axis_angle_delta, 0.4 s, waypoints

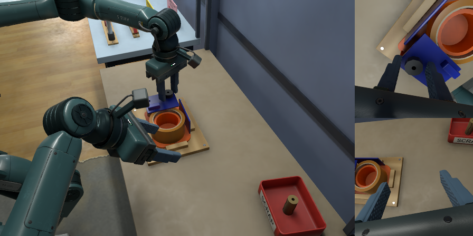R 475 -218 169, 71 16 -69, 22 -98 0, 80. L 559 27 90, -1 1 -100, -88 -47 1, 39. Base. Camera 391 -605 617, 21 69 -69, 95 -32 -3

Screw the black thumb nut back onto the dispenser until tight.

right position: 0.0 0.0 0.0
left position: 0.0 0.0 0.0; rotation: 0.01 -0.01 1.00 51.5
base: 0.0 0.0 0.0
